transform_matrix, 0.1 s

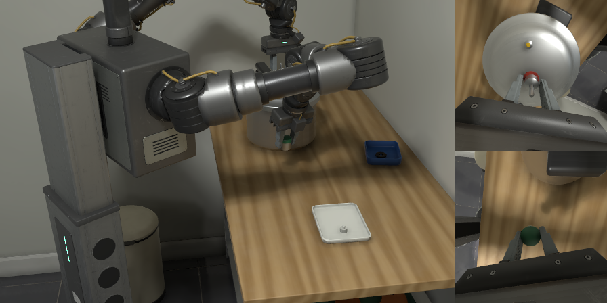R 440 -158 933, 6 33 -94, 99 -16 0, 34. L 600 41 1041, 0 0 -100, -96 30 0, 34. Base. Camera -587 -1302 1702, 52 72 -46, 80 -60 -4
right matrix: 0.154 0.986 0.056 0.440 0.928 -0.164 0.335 -0.158 0.339 0.001 -0.941 0.933; gripper: 0.034
left matrix: -0.296 -0.955 -0.001 0.600 -0.955 0.296 -0.002 0.041 0.002 0.000 -1.000 1.041; gripper: 0.034
base: 0.000 0.000 0.000

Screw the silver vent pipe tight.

right matrix: 0.096 0.995 0.035 0.447 0.936 -0.102 0.338 -0.149 0.340 0.000 -0.941 0.983; gripper: 0.000
left matrix: 0.213 -0.977 0.000 0.600 -0.977 -0.213 -0.002 0.041 0.002 0.001 -1.000 1.041
